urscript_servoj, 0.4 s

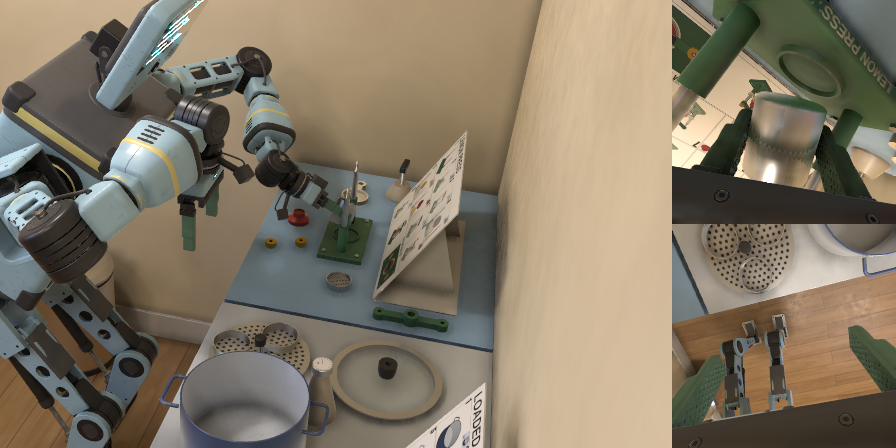R joints 150 52 -85 118 -59 106 -108, 385 -226 328, 0 0 -100, 0 -100 0, 110. L joints 124 61 -123 125 8 -66 -49, 566 320 76, 85 14 -51, -36 86 -36, 55. Torso joints 370. Base. Camera 791 -1416 1132, -12 84 -53, 98 19 9
servoj([2.6142, 0.9017, -1.4785, 2.0576, -1.0299, 1.8452, -1.8932]) # right
rq_move(0) # right
servoj([2.1656, 1.0693, -2.1469, 2.1801, 0.1442, -1.1559, -0.8634]) # left
rq_move(128) # left
set_torso([0.370])
set_base([0.000, 0.000, 0.0000])

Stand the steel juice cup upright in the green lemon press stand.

servoj([2.6133, 0.9020, -1.4790, 2.0580, -1.0307, 1.8446, -1.8935]) # right
servoj([2.0919, 1.0845, -2.1654, 2.1535, -0.1261, -1.1130, -1.0078]) # left
rq_move(142) # left
set_base([0.000, 0.000, -0.0002])
